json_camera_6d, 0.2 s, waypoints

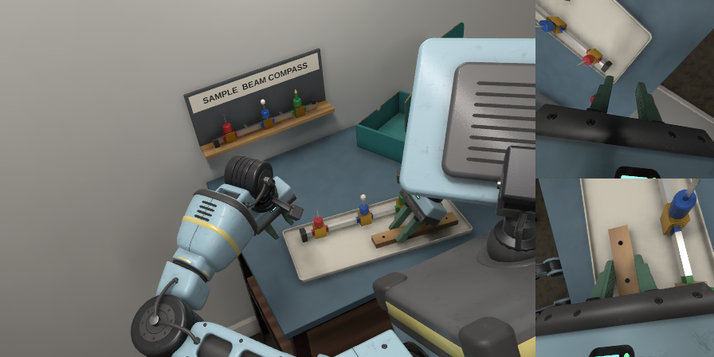R 313 128 1170, -46 77 45, -23 -59 77, 30. L 29 106 1073, 31 53 79, -72 67 -17, 35. Base. Camera 898, -17 -77 -62
{"right": {"position": [0.313, 0.128, 1.170], "rotation": [-0.858, -0.256, -0.445, -0.226, -0.591, 0.775], "gripper": 0.030}, "left": {"position": [0.029, 0.106, 1.073], "rotation": [0.618, 0.516, -0.593, -0.722, 0.670, -0.170], "gripper": 0.035}, "base": [0.000, 0.000, 0.000]}

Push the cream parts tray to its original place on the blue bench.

{"right": {"position": [0.343, 0.110, 1.184], "rotation": [-0.860, -0.263, -0.437, -0.212, -0.595, 0.776], "gripper": 0.000}, "left": {"position": [0.029, 0.106, 1.073], "rotation": [0.618, 0.516, -0.593, -0.723, 0.670, -0.170], "gripper": 0.035}, "base": [0.000, 0.000, 0.000]}
